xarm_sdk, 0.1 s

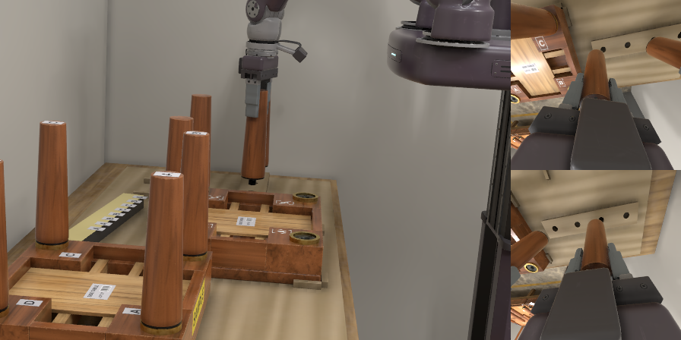R 422 -324 1081, 0 1 -100, 1 -100 -1, 45. L 423 -136 1094, 1 0 -100, -35 -94 0, 45. Base. Camera 329 1748 1391, 5 -97 -22, -100 -6 6
right.set_servo_cartesian([421.8, -323.6, 1081.0, -179.7, -0.2, 0.6])
right.set_gripper_position(404)
left.set_servo_cartesian([422.8, -135.9, 1093.8, 179.9, -0.4, -20.7])
left.set_gripper_position(407)
base.move(0.0, 0.0, 0.0)

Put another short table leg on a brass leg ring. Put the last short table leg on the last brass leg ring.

right.set_servo_cartesian([405.7, -278.8, 1090.5, -179.6, -0.1, 28.4])
right.set_gripper_position(271)
left.set_servo_cartesian([409.9, -82.9, 1113.5, 179.9, 0.1, 5.4])
left.set_gripper_position(272)
base.move(0.0, -0.1, 0.0)
